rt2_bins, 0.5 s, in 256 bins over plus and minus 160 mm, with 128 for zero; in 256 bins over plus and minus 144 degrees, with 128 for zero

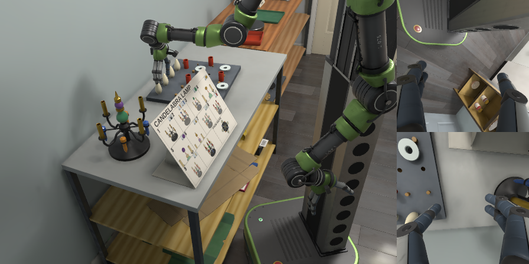R 527 -457 987, 3 12 -99, 47 87 12, 82, tips 0 -50 146, 12 49 147, -12 49 147. L 21 221 773, -39 0 -92, -92 0 39, 126, tips 0 75 145, 12 -74 147, -12 -74 147. Base. Camera 559 1006 1810, -9 -78 -62, -98 17 -7

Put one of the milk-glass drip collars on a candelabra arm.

0 64 103 92 126 129 111 89 128 128 128 128 128 128 128 128 128 128 128 128 128 128 128 0 128 128 128 128 128 128 128 128 128 128 128 128
